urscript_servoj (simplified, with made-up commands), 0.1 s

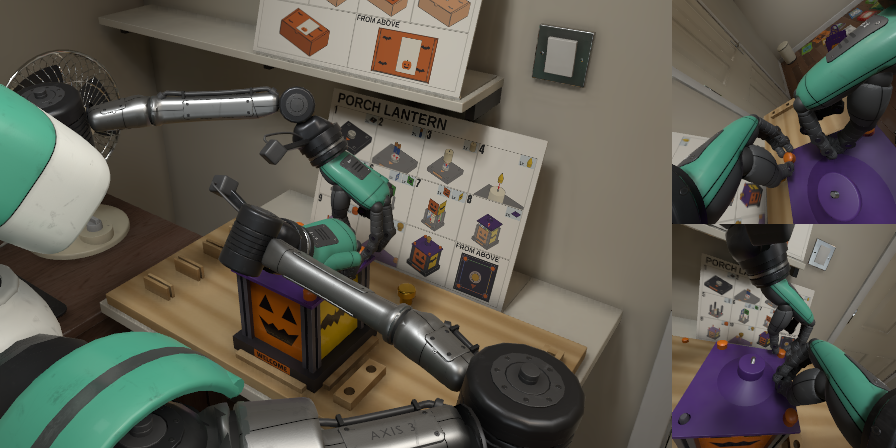R joints 90 42 -82 130 -148 92 -70, 488 -42 1019, 35 26 -90, 90 -35 25, 0, tips 15 42 124, 24 50 125, 6 49 123, -10 44 55, -22 42 50. L joints 107 20 -95 70 120 -59 -35, 563 -50 1024, 0 -1 -100, -18 98 -1, 11, tips 14 -34 124, 24 -60 125, 7 -60 126, -10 -43 56, -22 -42 51. Torso joints 242. Base. Camera -119 -508 1556, 69 51 -52, 59 -81 0
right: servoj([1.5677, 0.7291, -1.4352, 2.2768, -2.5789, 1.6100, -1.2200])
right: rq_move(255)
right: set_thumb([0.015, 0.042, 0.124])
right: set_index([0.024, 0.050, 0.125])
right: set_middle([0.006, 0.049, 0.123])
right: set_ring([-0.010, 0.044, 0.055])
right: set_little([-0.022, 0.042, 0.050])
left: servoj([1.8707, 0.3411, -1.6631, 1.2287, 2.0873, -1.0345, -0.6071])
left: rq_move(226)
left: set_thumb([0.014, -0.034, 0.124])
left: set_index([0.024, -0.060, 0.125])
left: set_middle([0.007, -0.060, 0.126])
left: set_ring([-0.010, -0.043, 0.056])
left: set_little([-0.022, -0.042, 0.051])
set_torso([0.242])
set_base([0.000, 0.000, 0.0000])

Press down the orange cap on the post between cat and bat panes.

right: servoj([1.5537, 0.7324, -1.4493, 2.2705, -2.5877, 1.5966, -1.2168])
right: set_thumb([0.016, 0.044, 0.123])
right: set_index([0.023, 0.048, 0.125])
right: set_middle([0.006, 0.049, 0.124])
right: set_ring([-0.010, 0.042, 0.058])
right: set_little([-0.021, 0.040, 0.053])
left: servoj([1.8677, 0.3374, -1.6612, 1.2203, 2.0881, -1.0374, -0.6116])
left: rq_move(222)
left: set_thumb([0.014, -0.033, 0.124])
left: set_index([0.024, -0.061, 0.125])
left: set_middle([0.007, -0.061, 0.126])
left: set_ring([-0.011, -0.043, 0.056])
left: set_little([-0.022, -0.042, 0.050])
set_base([0.000, 0.000, -0.0003])
